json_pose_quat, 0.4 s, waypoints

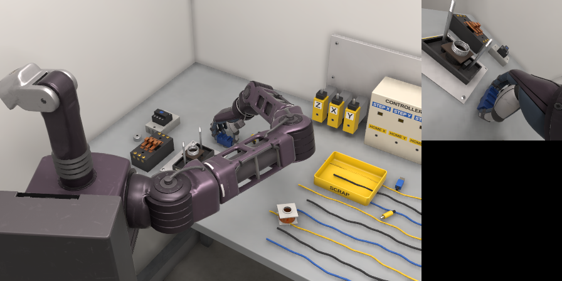R 559 -220 24, 0 0 -100, 49 87 0, 44, tips 13 11 104, 18 67 105, 3 67 105, -11 60 102, -23 62 91. Base. Camera -685 -349 1042, 77 11 -63, 10 -99 -4
{"arm": {"position": [0.559, -0.220, 0.024], "rotation": [0.001, -0.255, -0.967, 0.000], "gripper": 0.044, "thumb": [0.013, 0.011, 0.104], "index": [0.018, 0.067, 0.105], "middle": [0.003, 0.067, 0.105], "ring": [-0.011, 0.060, 0.102], "little": [-0.023, 0.062, 0.091]}, "base": [0.000, 0.000, 0.000]}

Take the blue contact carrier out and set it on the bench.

{"arm": {"position": [0.557, -0.218, 0.038], "rotation": [-0.002, -0.254, -0.967, -0.001], "gripper": 0.056, "thumb": [0.013, 0.003, 0.105], "index": [0.018, 0.075, 0.105], "middle": [0.003, 0.075, 0.105], "ring": [-0.011, 0.072, 0.102], "little": [-0.023, 0.073, 0.091]}}
